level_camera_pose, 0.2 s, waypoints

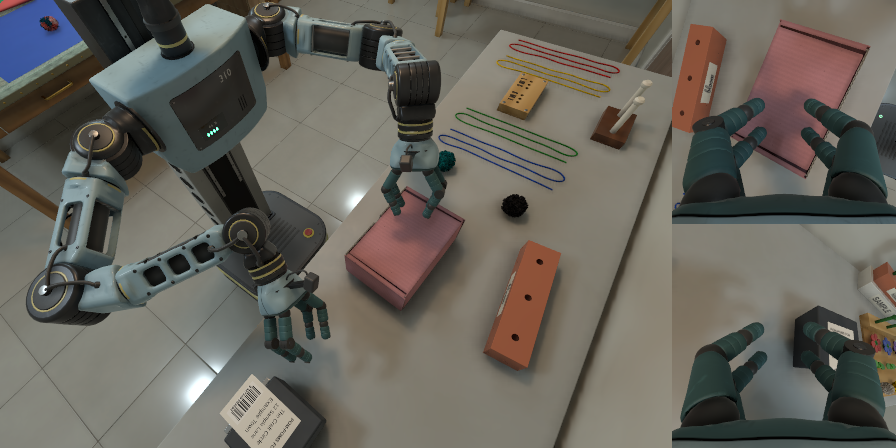R -93 591 114, 37 64 -67, -47 -49 -73, 40, tips 19 -28 131, 19 28 131, -19 28 131, -19 -28 131. L 111 546 358, 3 86 -52, -94 20 27, 40, tips 18 28 131, 19 -28 131, -19 -28 131, -19 28 131. Base. Camera 688, -6 86 51, 100 7 0
R477648278537564433453451427040t500500500i500500500m500500500r500500500 L528637339503586448406520527040t500500500i500500500m500500500r500500500 B500500500

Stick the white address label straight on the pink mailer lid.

R472648277543556429465438430040m500501500 L532636339499583445404514523040i500501500r500499500
